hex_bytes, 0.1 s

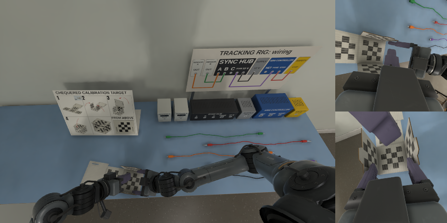R -145 772 59, -70 70 10, 14 -1 99, 78. L -182 702 73, 45 80 40, 89 -44 -13, 0. Base. Camera 844, 0 86 51, 100 0 0

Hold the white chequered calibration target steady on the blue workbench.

7E57FE7ED8008008009777617CC7898147F6817FFF800800800
